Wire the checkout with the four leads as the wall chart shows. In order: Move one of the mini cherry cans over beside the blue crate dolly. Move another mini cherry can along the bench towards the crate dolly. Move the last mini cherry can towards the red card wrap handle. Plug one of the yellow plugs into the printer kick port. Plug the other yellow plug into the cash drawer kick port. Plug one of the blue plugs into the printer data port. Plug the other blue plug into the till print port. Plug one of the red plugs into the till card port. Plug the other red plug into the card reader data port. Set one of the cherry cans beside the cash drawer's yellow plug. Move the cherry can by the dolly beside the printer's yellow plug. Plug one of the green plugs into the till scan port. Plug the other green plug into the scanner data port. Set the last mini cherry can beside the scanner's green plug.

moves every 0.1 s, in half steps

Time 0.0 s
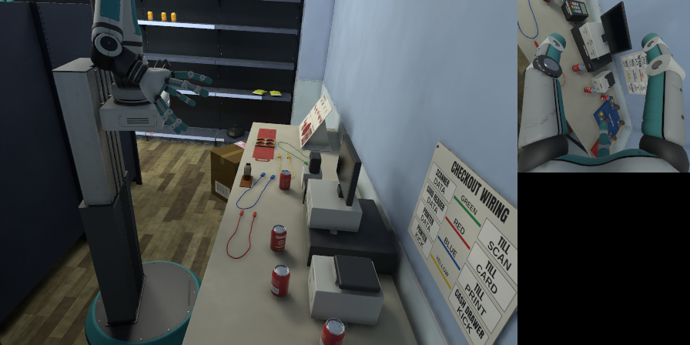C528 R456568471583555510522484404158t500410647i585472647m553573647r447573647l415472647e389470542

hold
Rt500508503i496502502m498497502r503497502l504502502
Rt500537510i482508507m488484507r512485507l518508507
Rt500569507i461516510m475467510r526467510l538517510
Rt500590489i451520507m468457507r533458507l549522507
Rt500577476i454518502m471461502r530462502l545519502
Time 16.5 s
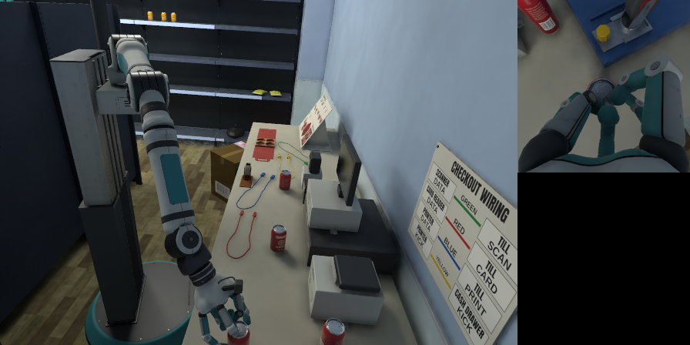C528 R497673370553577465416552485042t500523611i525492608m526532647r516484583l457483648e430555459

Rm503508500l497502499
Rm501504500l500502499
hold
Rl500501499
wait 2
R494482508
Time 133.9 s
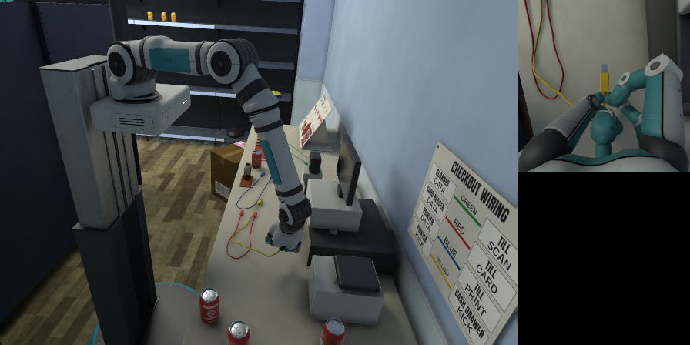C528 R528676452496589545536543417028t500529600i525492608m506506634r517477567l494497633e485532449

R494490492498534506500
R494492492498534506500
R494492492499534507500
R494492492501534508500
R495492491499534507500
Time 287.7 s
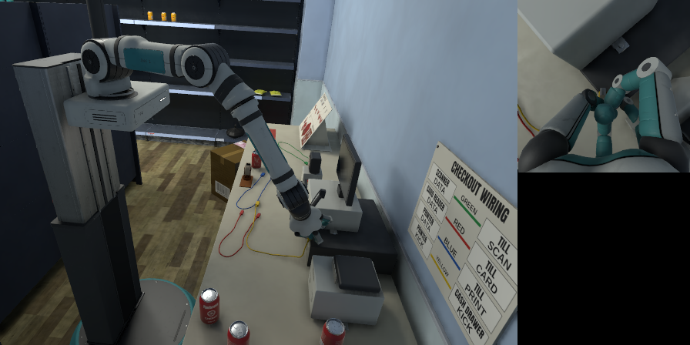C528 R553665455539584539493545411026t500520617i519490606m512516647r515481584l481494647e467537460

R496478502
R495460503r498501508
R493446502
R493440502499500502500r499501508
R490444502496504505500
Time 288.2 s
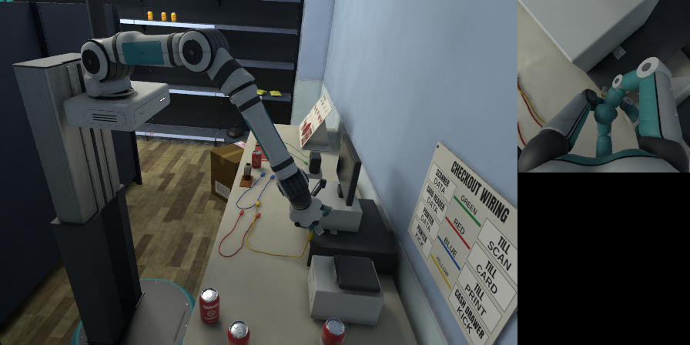C528 R552655455538584538493544411026t500520617i519490606m512516647r515481584l481494647e466526461

R489454504492510509500
R491474505487516513500r498501507
R492490504484520513500
R492496504483522512500
R492496504482522509500
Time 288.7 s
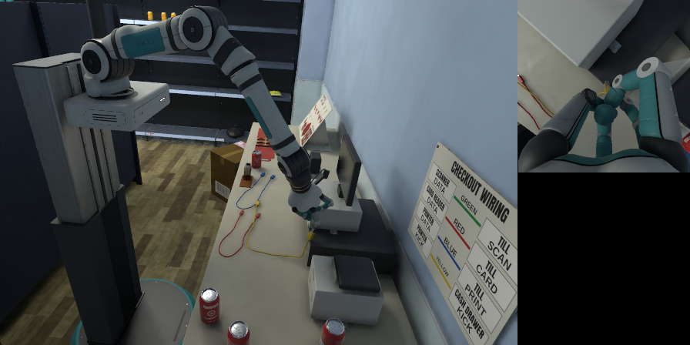C528 R550649455535590525477534409026t500520617i519490606m512516647r515481583l481494647e466515467

R489496504482522506500
R489498504485522503500
R489498504486522501500
R489498504486522499500
R490498502488522495500
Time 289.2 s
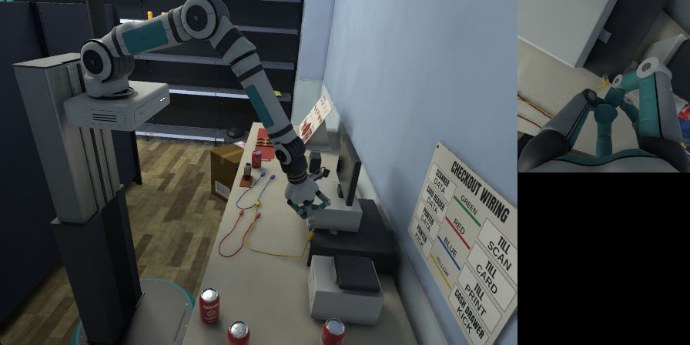C528 R548649456535594502456519412026t500520617i519490606m512516647r515481583l481494647e466510474

R489498504491522492500
R489498501492522491500
R487500503493520489500
R487500503497518487500
R487498500499520486500
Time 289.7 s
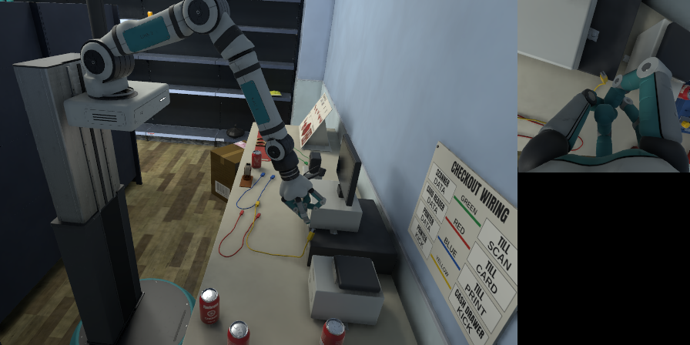C528 R546649457542590489441518421026t500520617i519490606m512516647r514481584l481494647e466507478

R488498498501520483500
R487500500504518483500
R486500501508516484500
R487498500511516480500
R490498500514518480500
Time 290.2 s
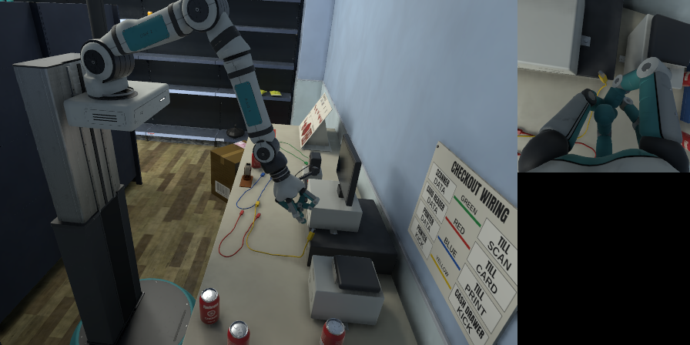C528 R544649457553584485433530432026t500520617i519490606m512516647r514481583l481494647e465505478

R490500500515516481500
R490504500515514481500
R492506501511514480500
R493510502505514481500
R496512505502512481500
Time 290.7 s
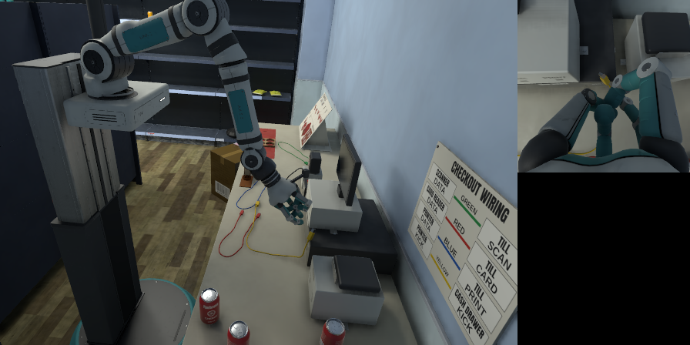C528 R542650457566574486432551447026t500519617i519490606m512516647r515481583l481494647e466508476

R496516505497512482500
R497516503494512482500
R497516503491512482500
R497514503491510482500
R496514505490510484500
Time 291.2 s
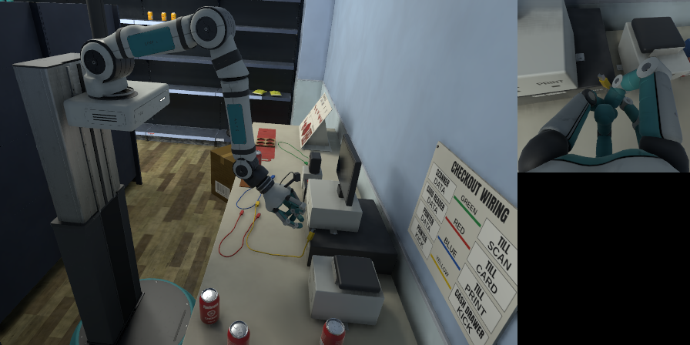C528 R543654458575561475436559451026t500520617i519490606m512516647r514481583l481494647e470517480

R496516505487510484500
R497514503486510486500
R497514503486510486500
R497512503484510484500
R497512503486508486500
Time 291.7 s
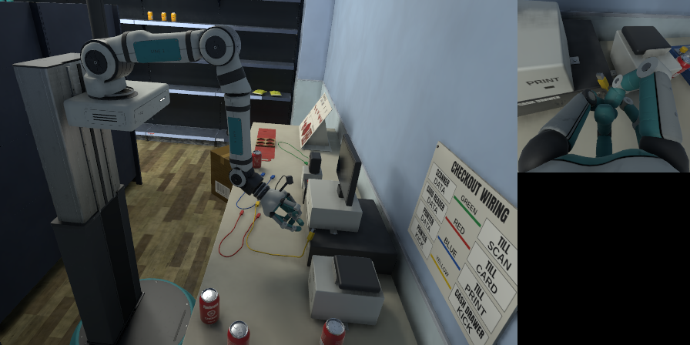C528 R542658459580546461439561449026t500520617i519490606m512516647r514481584l481494647e474529486

R499510502487506487500
R499508502489506491500
R497504500494504495500
hold
hold
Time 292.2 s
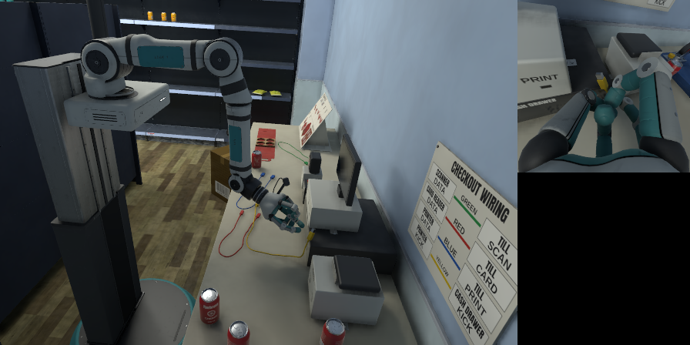C528 R542660459581538455442562447026t500519617i519490606m512516647r514481583l481494647e476535489

hold
Rm502503500l496499500
hold
Rm502503500
hold
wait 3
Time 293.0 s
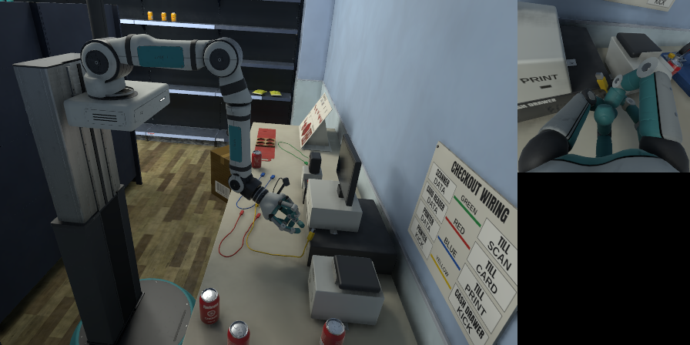C528 R542660459581538455442562447029t500520617i519490606m514519647r514481584l477493647e476535489

hold
hold
R507504495504506498500r499501505
R516510493505510497500
R520514491507512495500r499501505
R520514491507512495500
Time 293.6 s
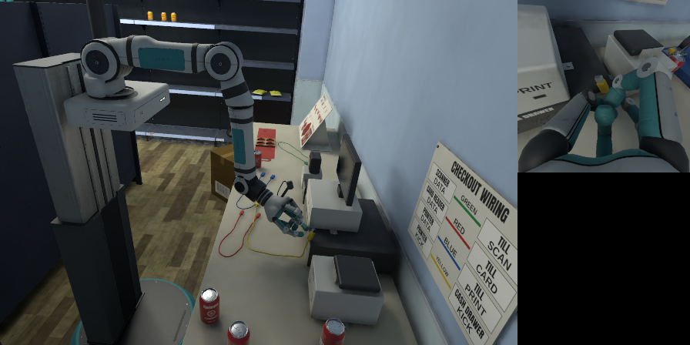C528 R546662457578538450440565454029t500520616i519490606m514519647r514481583l477493647e476538490

R519510490505510497500
R517506488504506498500
R514506486
R513504487
R506500492r499500505
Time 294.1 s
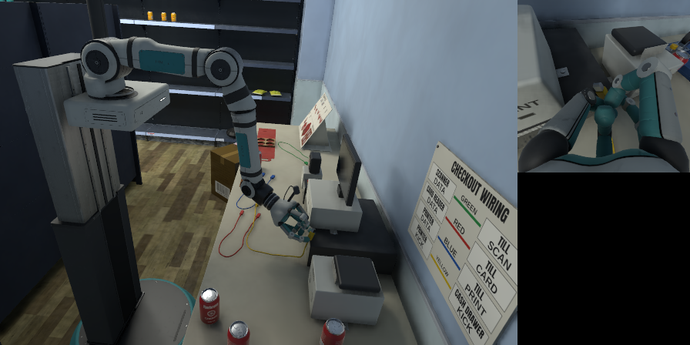C528 R551664455577538448439567458029t500520617i519490606m514519647r514481582l477493647e476542490

hold
R498498499
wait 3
Rm498498500l502501500
hold
Rl502501500
Rm499498500l502500500
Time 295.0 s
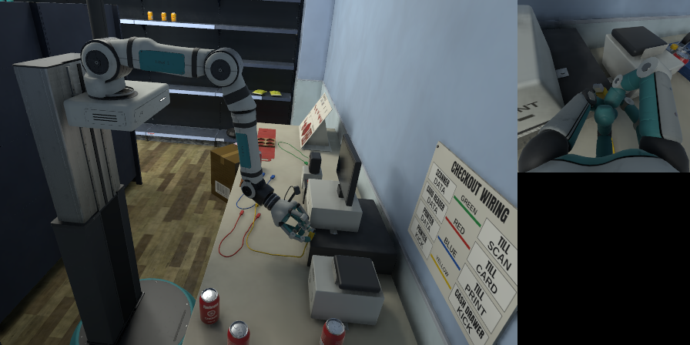C528 R551664455577538448439567458027t500520616i519490606m513518647r515481583l479493647e476542490

Rm499498500l502500500
Rm499498500l502500500
Rm499498500l502501500
Rm498498500l502501500
Rl502501500
Rm498498500l502501500
Rl502501500
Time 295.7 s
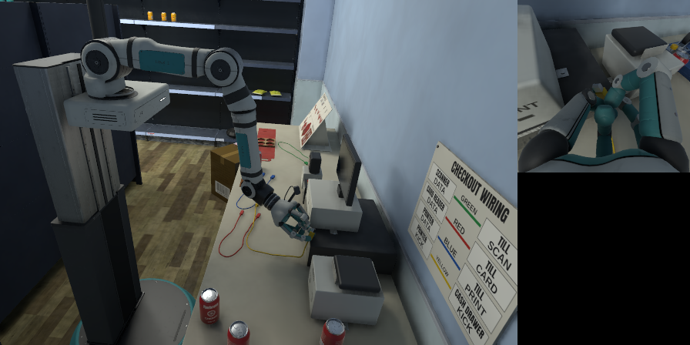C528 R551664455577538448439567458025t500520617i519490606m510514647r515481582l482494647e476542490

Rm499498500l502501500
Rm499498500l502501500
Rr499500505l502501500
Rm498498500l502501500
Rl502500500
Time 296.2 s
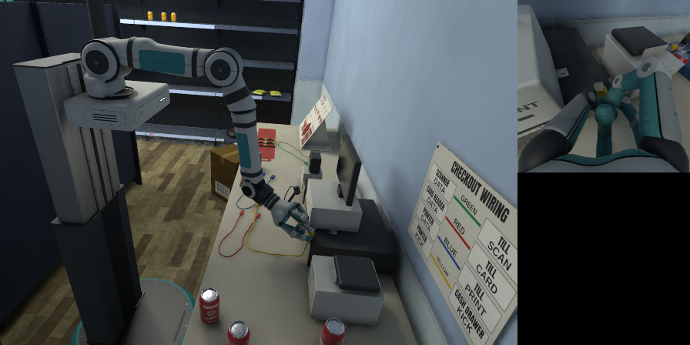C528 R551664455577538448439567458024t500520616i519490606m510513648r515481583l484495648e476542490

Rl503500500
R496494499m498499500
R496492499
R496492499m498498500l502502500
Rm498498499l502503500
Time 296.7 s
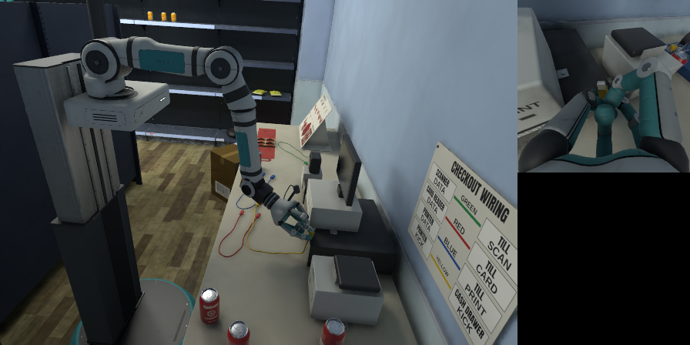C528 R551664455577538448439567458023t500520617i519490606m509513649r515481583l486494648e476541490

R498496499l502503499
hold
hold
R494498498500494497500
R493498496498488496500
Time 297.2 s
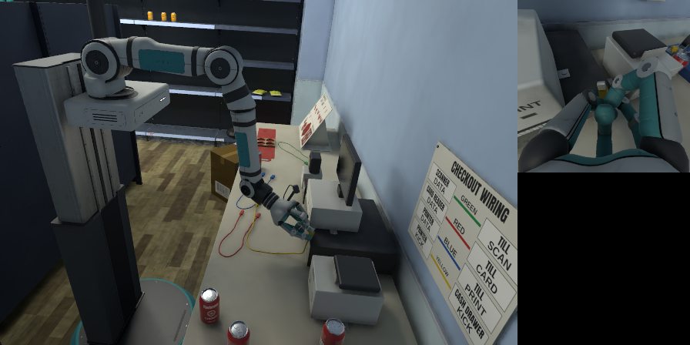C528 R550663455579537450441567456024t500520616i519490606m509513649r515481584l486496649e476541489

R493500496498484493500
R495500496499482492500
R493500496501482493500
R493500496504482493500
R493500496502482491500
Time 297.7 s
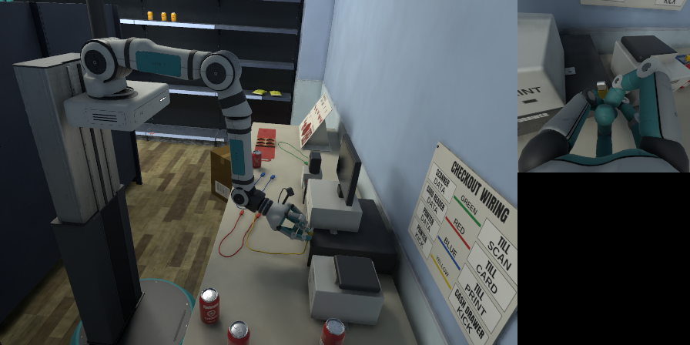C528 R550663454588531464453571448024t500520617i519490606m509513649r515481583l486496649e475544482

R493500496503484490500
R494500498505484491500
R494500498505482491500
R494500495506482489500
R494498495505484488500
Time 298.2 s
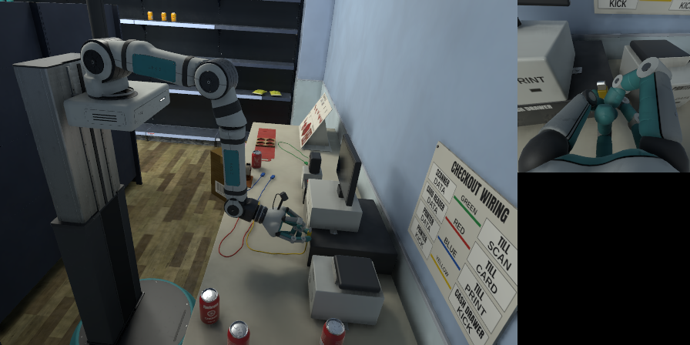C528 R549664454595524479468577445024t500520616i519490606m509513649r515481584l486496649e473548473

R495498496503486490500
R496500499504490493500
R497498500503494497500
hold
hold
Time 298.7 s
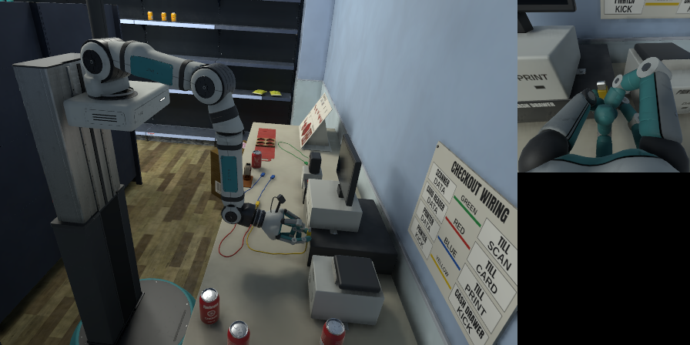C528 R548664454597521486475579444024t500520617i519490606m509513649r515481583l486496648e471550469

hold
R503500500
R510500498
R510498498
R508498499
